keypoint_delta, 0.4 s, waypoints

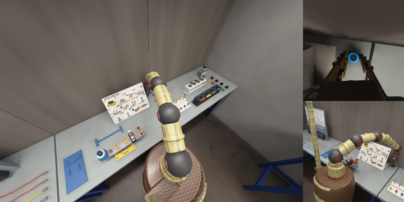R -48 939 859, -8 99 8, 73 0 69, 40. Base. Camera 1822, 0 78 62, 100 0 0

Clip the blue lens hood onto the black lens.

R533361470509500508491500491 B500500500
